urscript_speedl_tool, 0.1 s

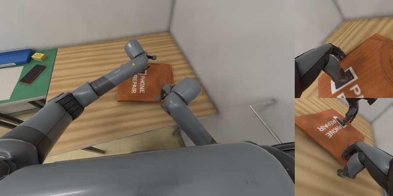R 90 516 283, -6 99 -15, -9 14 99, 45, tips 17 16 124, 26 77 125, 6 78 124, -15 78 121. L -20 522 538, 6 100 0, -10 0 -100, 60, tips 17 -8 124, 27 -85 125, 6 -85 125, -16 -85 121. Base. Camera 564, 0 86 50, 100 0 0

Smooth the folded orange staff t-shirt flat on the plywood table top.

speedl(in_tool([0.000, 0.001, 0.033, 0.00, 0.00, 0.00]), a=5) # right
rq_move(137) # right
set_thumb([0.000, 0.000, 0.000]) # right
set_index([0.000, 0.000, 0.000]) # right
set_middle([0.000, 0.000, 0.000]) # right
set_ring([0.000, 0.000, 0.000]) # right
speedl(in_tool([0.001, 0.009, 0.035, 0.00, 0.00, 0.00]), a=5) # left
rq_move(96) # left
set_thumb([0.000, 0.000, 0.000]) # left
set_index([0.000, 0.000, 0.000]) # left
set_middle([0.000, 0.000, 0.000]) # left
set_ring([0.000, 0.000, 0.000]) # left
set_base([0.000, 0.000, 0.00])
